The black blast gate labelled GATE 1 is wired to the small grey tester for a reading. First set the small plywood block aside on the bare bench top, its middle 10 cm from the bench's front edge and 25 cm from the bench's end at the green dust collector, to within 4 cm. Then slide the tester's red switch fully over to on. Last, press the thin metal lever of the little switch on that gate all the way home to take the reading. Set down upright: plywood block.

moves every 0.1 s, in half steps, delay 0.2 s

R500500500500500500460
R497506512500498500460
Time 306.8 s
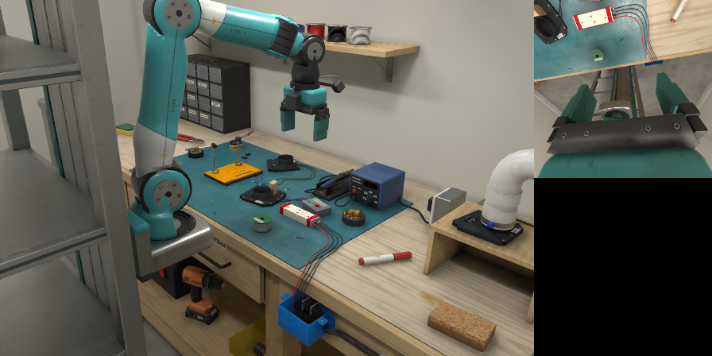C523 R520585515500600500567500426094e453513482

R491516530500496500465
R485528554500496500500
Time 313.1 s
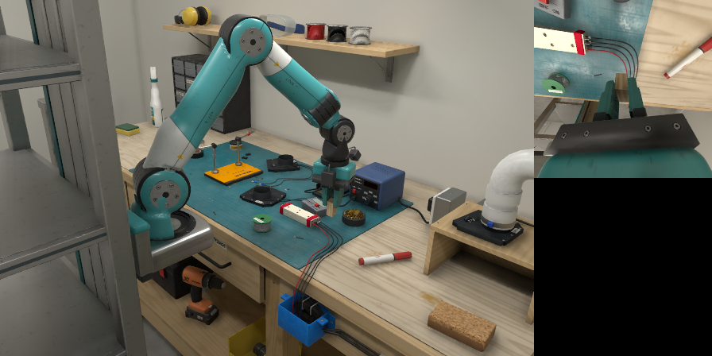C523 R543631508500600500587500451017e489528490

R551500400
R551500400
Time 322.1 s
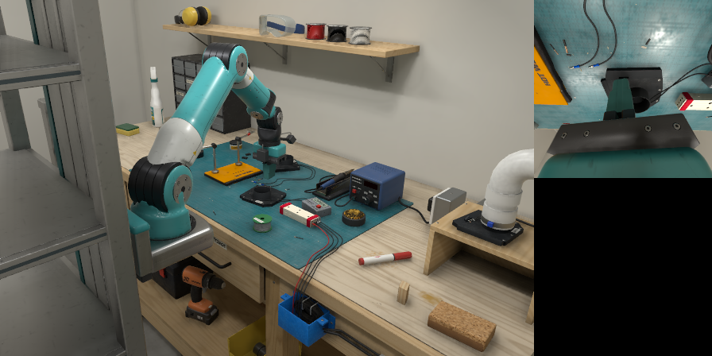C523 R501646592500600500582500442000e473546538

R501528498
R500520500
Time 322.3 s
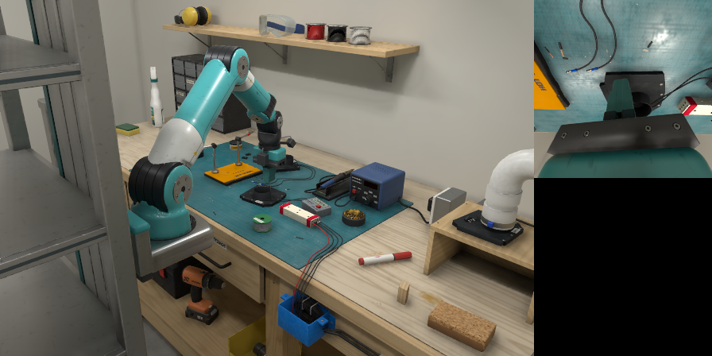C523 R501650592500600500582500442000e474548539

R500514500
R500508500
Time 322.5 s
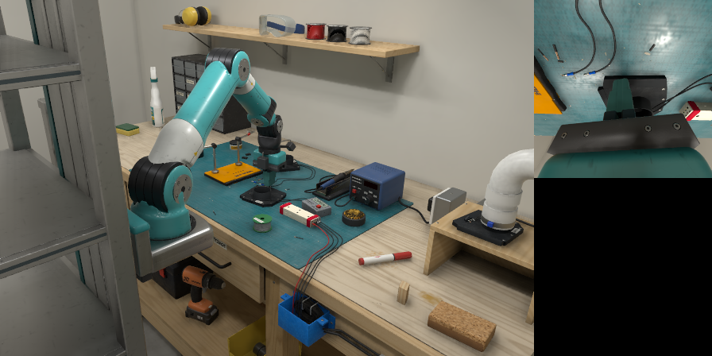C523 R501653592500600500582500443000e474550540

R500504500
R500504500
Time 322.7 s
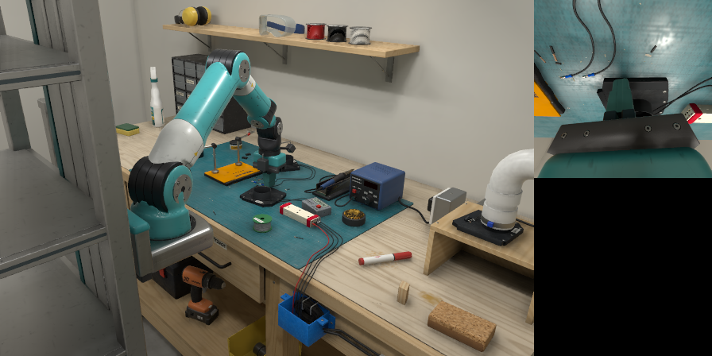C523 R501654592500600500582500443000e474551541

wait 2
R500488500
R500474500
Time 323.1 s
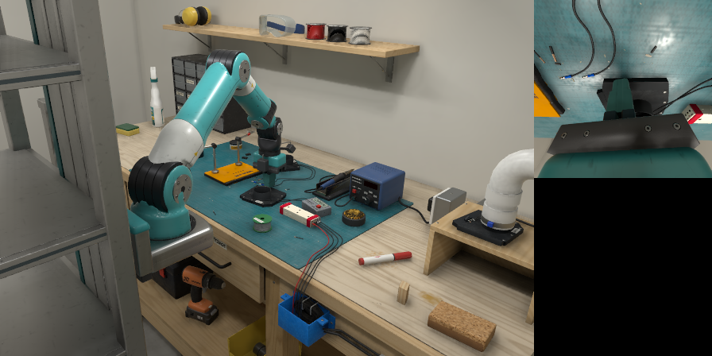C523 R501654592500600500582500443000e475551541

R500464500
R500468500
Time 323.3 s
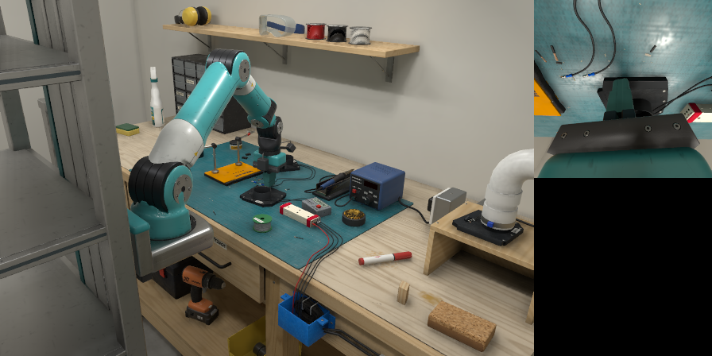C523 R501652592500600500582500443000e474550541

R500480500
hold
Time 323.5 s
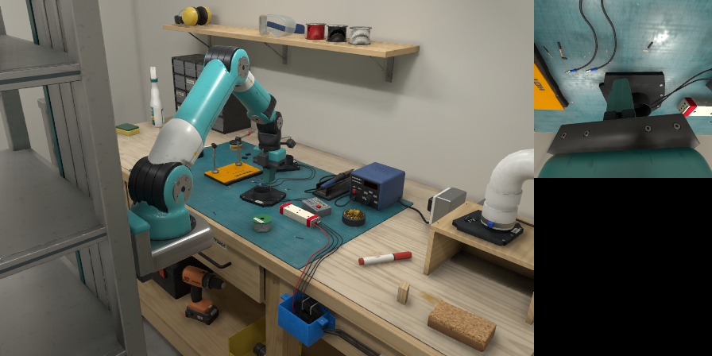C523 R501648592500600500582500443000e473547539

hold
hold
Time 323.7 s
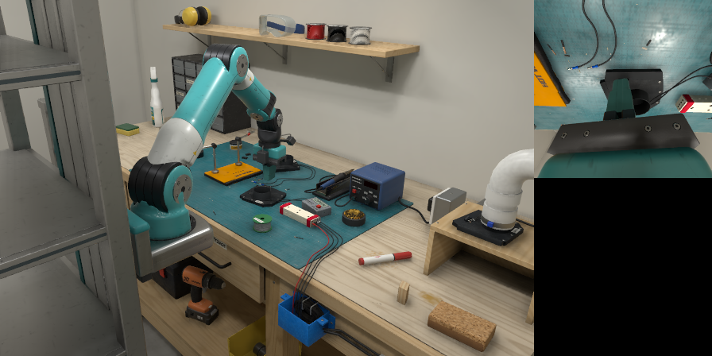C523 R501647592500600500582500443000e473547538

R500482500500500500540
R497460498500500500540
R489434491500500500540
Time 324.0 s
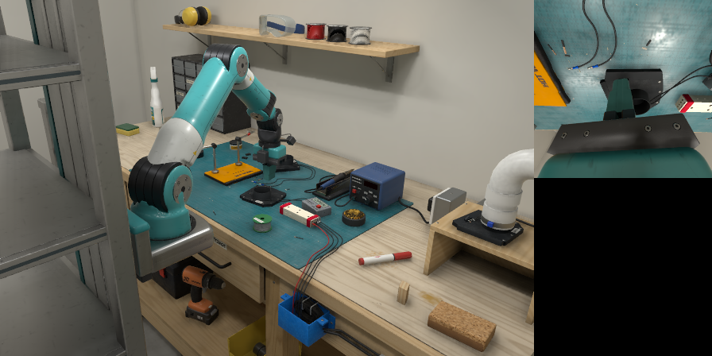C523 R501647592500600500582500443000e473547539

R480422483500500500540
R472418473500500500540
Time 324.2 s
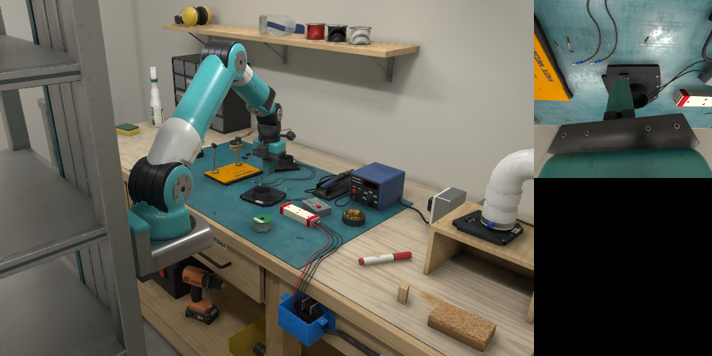C523 R500639591500600500582500443000e471542535

R465426469500500500540
R467446470500500500540
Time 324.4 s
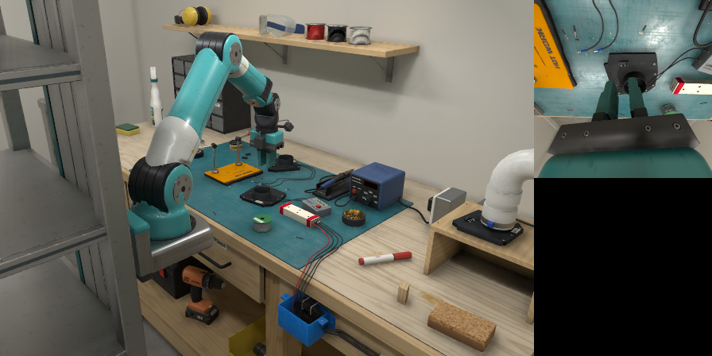C523 R498632589500600500582500443030e470539533

R474466477500500500535
R487486487
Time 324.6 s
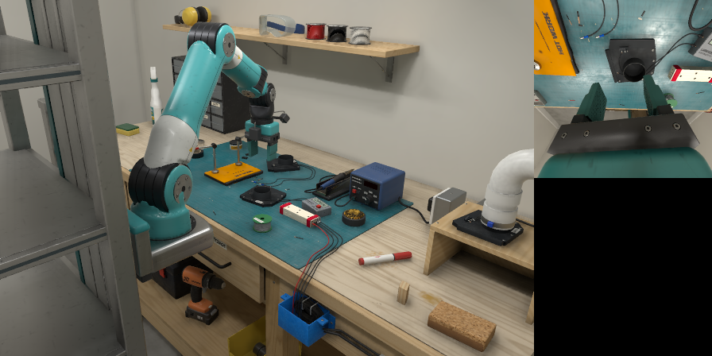C523 R493624585500600501582500443079e465531526

R494494494
hold
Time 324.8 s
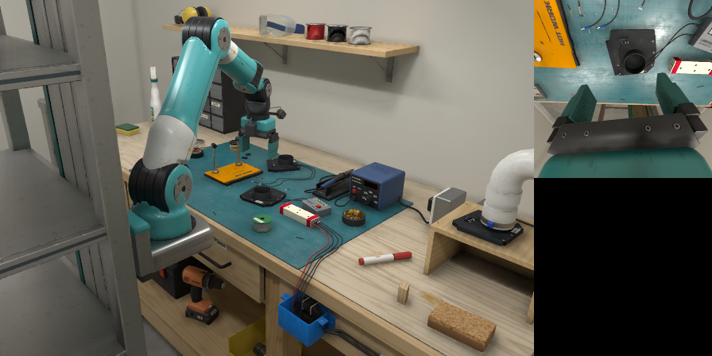C523 R492622584500600501582500443094e464530524

hold
hold
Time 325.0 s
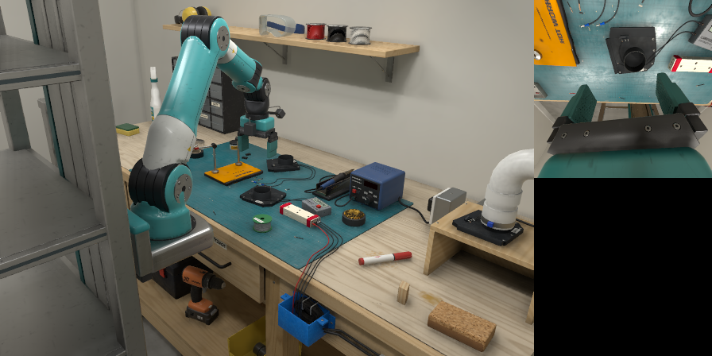C523 R492622583500600500582500443094e463529524

hold
hold
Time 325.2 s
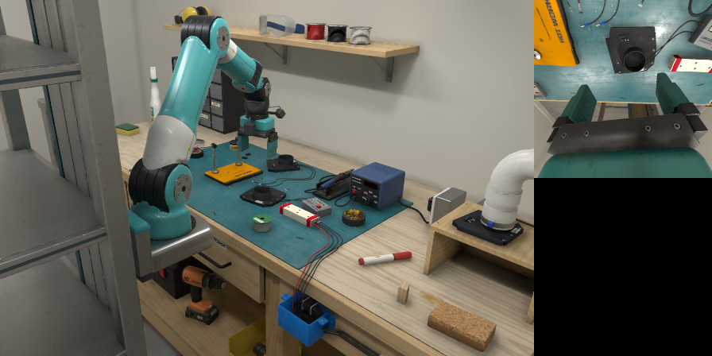C523 R492622583500600500582500443094e463529524

hold
hold
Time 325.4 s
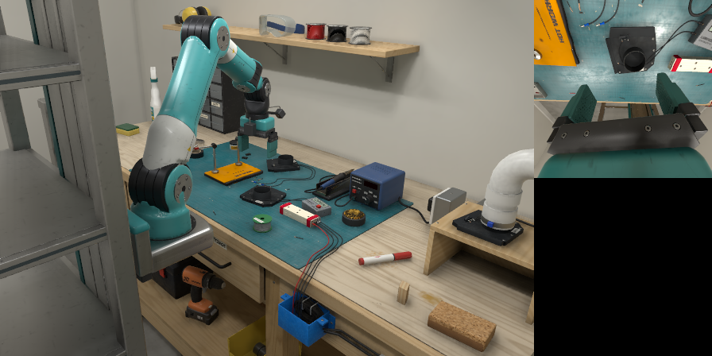C523 R492622583500600500582500443094e463529524

hold
hold
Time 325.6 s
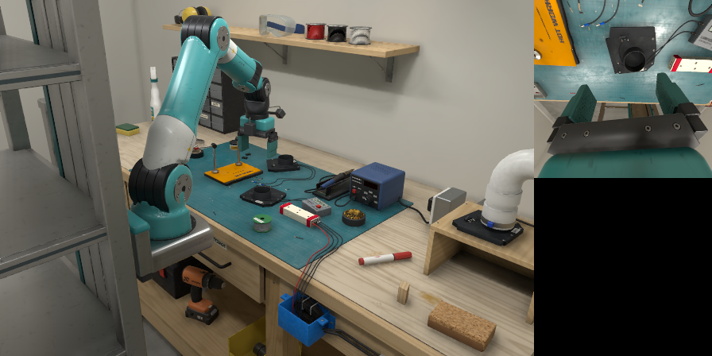C523 R492622583500600500582500443094e463530524

done
